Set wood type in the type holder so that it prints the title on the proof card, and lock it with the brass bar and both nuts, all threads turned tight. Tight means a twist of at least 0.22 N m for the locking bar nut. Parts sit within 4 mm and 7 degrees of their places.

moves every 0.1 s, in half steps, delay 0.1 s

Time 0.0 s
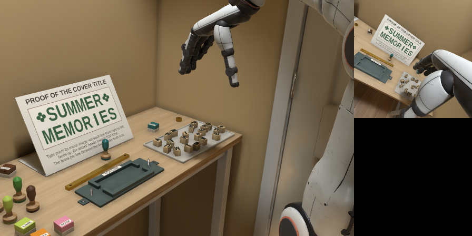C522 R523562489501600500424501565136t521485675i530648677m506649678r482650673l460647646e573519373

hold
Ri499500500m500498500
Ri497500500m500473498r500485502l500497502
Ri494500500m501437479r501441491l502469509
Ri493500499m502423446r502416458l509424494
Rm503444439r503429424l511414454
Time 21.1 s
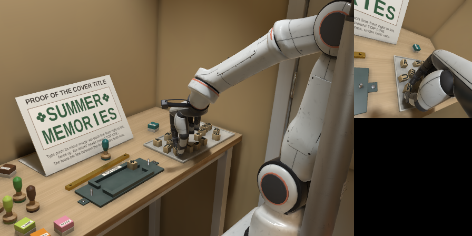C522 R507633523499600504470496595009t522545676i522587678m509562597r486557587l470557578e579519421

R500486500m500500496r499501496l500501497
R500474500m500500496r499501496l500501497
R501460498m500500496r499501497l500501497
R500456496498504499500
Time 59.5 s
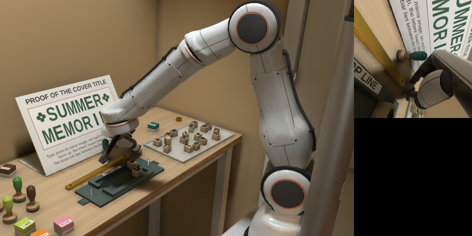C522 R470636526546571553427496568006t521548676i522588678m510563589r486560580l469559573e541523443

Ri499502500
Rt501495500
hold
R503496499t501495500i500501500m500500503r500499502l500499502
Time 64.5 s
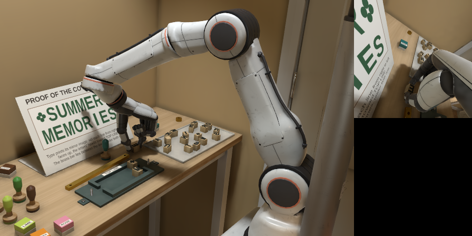C522 R471635528503600503572496569009t521543676i522586677m509562602r486557590l470556581e531529453

Rt501509498m500500495r500500496
Rm500500496r500501496l500501497
Rm500500496r500501496l500501497
R503496499m500500496r499501496l500501497
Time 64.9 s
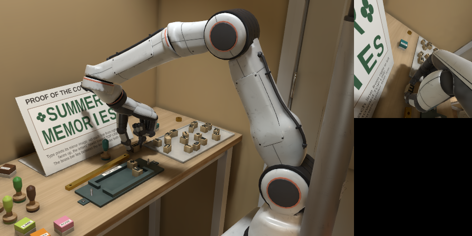C522 R471635528503600503572496569010t522543676i522586677m509562596r486557585l470558577e531529453

R503486499
R503474499m500500496r499501497l500501497
R501460498
R502452497500496500500m500501497r500502498l500501498
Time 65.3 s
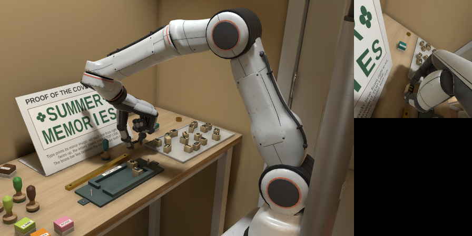C522 R471630528503600503572496569010t522543676i522586677m509562591r486558581l469559573e533528452

R502460488500486500500
R506480473500474500500
R507492456500456500500m500501499r499502499
R508496442500440500500
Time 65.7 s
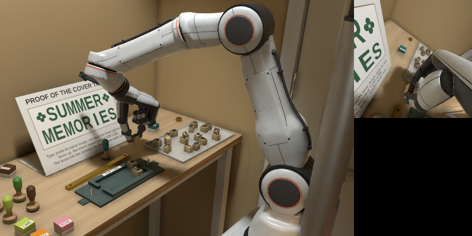C522 R471624522503600504556496583010t522543676i522586677m509563589r486560580l469560573e541523446

R508496433500432500500
R508496429500428500500
R509496427499424502500
R510498430499426502500
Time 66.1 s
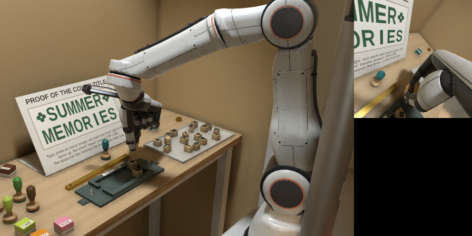C522 R472624507501600505504495600010t522543676i522586677m509564589r485561579l469560572e562518435

R510498430499426502500
R508498429498426503500
R508496433498430503500
R507496439498438503500
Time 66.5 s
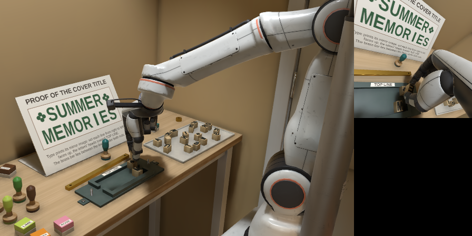C522 R474624493499600505457495590010t522543676i522586677m509564589r485561579l469560572e578518429

R505498447496444502500
R505502455497450501500
R504504468499462502500
R503504483498480503500
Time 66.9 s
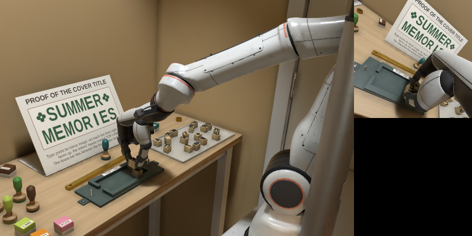C522 R475625481497600504422495563010t522543676i522586677m509564589r485561579l469560572e592521422

R501504494496492502500
R498502499
hold
hold
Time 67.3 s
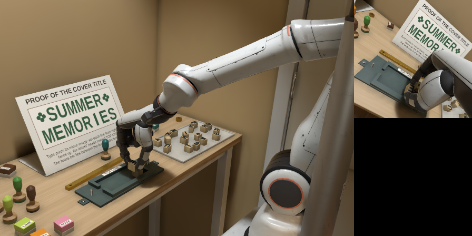C522 R475626480496600503420495560010t522543676i522586677m509564589r485561579l469560572e592521422

hold
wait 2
R500502500
hold
hold
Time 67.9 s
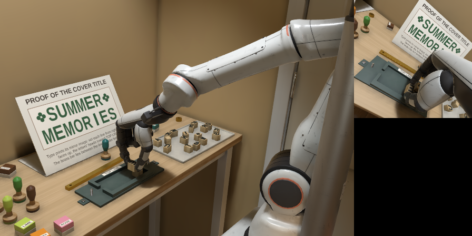C522 R474626480496600503420495560010t522543676i522586677m509564589r485561579l469560572e592521422

hold
R499502502499502497500
R498506503
R498512503499502497500
R499516502
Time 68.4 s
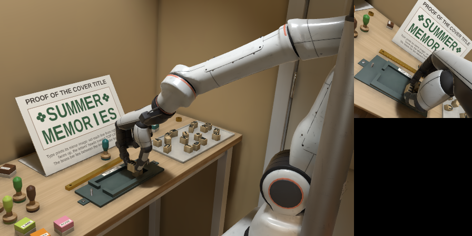C522 R474627480498600502421497561010t522543676i522586677m509564589r485561579l469560572e589520423

R499518502
R502516501
R502510501
R502506504
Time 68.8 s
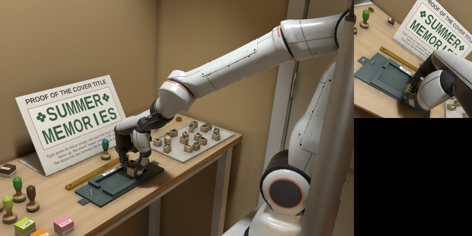C522 R474630481499600502421498561010t522543676i522586677m509564589r485561579l469560572e588520424

R507504508
R512502511
R514500515
R517500519
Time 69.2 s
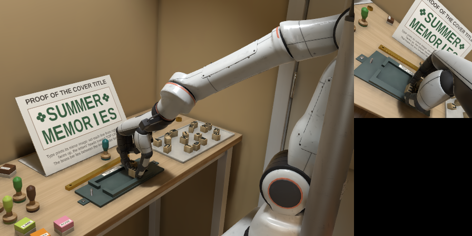C522 R476632482498600502421497561010t522543676i522586677m509564589r485561579l469560572e587520423

R513500517
R510500510
R506500506
Rt501507499i501494499
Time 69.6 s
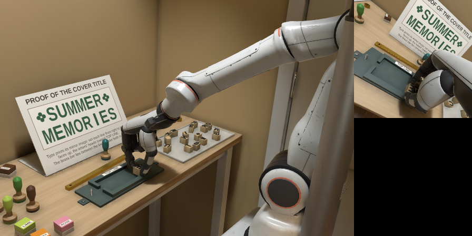C522 R478632485498600502421497561010t522544676i522586678m509564589r485561579l469560572e588520422

R502502501t500502500i500498500
Rt500499500i500500499
Rt500498500i500500499
Rt500497500i500501500
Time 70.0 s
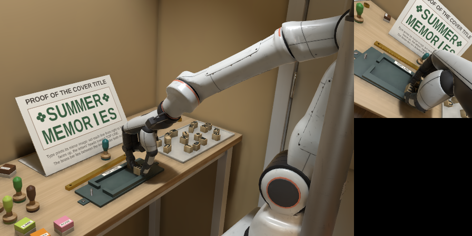C522 R478632485498600502421497561011t522544676i522588678m509564589r485561579l469560572e588520422

Rt500497500i500501500
Rt500497500i500501500
Rt500497500
Ri500502500m500500502r500499501l500499501
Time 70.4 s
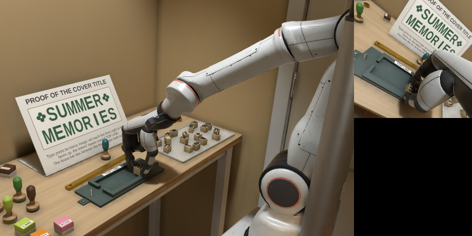C522 R478632485499600502421498562014t522541676i522589678m509564589r485561579l469560572e587520422

Rt500500501i500502500m500500503r500497504l500500503
Ri499503500m500498510r500497509l501497507
Rm500499506r500500507l501498504
Rm500496507r500499504l501497507
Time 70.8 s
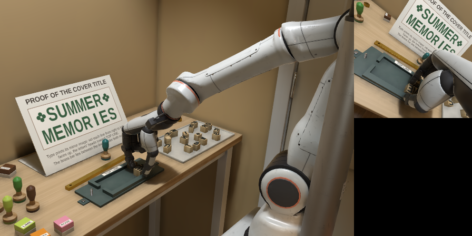C522 R478632485498600502421497561016t522540677i522592678m509563593r486558584l468559576e587520422

Rm499498505r500500503l501498504
Rr500500503
R500496500r500500503l501500502
R500486500m500501502r500500503
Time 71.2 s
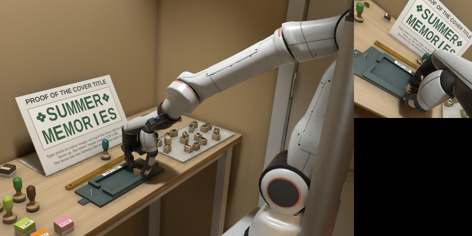C522 R478632485498600502421497561015t522540677i521593678m509560601r486558590l469555582e588520422

R502474501t500497500i500502500m500501502
R502464501500502500500t500492500i500507500m500501502r500500502l500500501
R503462502500506500500i500507500m500501502
R508476509500518500500m500501502
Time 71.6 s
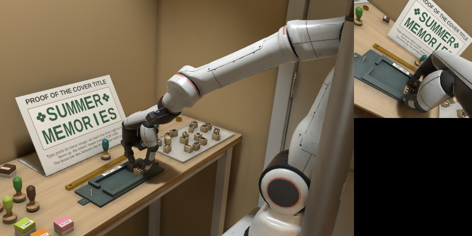C522 R478626486498600502422497563023t522535677i522598678m509561603r486557593l469555584e591521420

R517492519498532499500m500501502r500500501
R525500526498544499500t500499500
R527502529501552498500
R531502534501560498500
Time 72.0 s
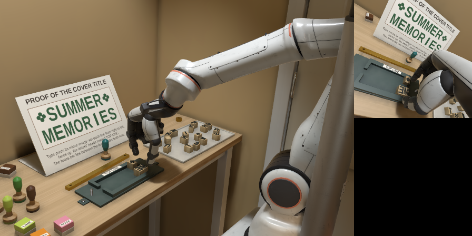C522 R482624489498600502437498578028t522532677i521601678m509561605r486557594l469555584e592522420

R536500541501570498500m500500501
R540500546501580498500
R541502549502586497500
R541504549500586496500
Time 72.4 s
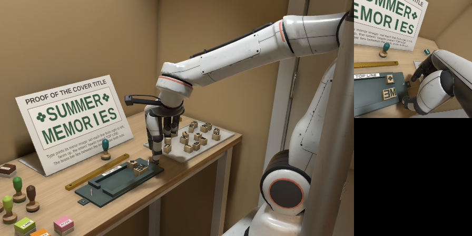C522 R491624499498600502493498600028t522532677i521602678m509561605r486557594l469555584e583519426

R543504550500586496500
R544502548500584496500
R544502548500584496500
R543502550500586496500
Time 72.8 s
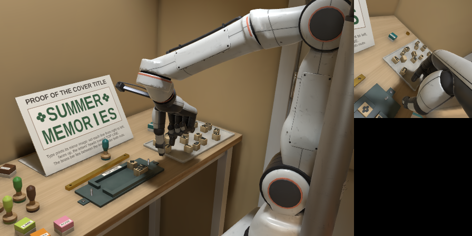C522 R500624509500600502555498584028t522532677i521602678m509561605r486557594l469555584e567518434

R543504550500586496500
R543504550499586495500
R545502551499586495500
R546502549499584497500
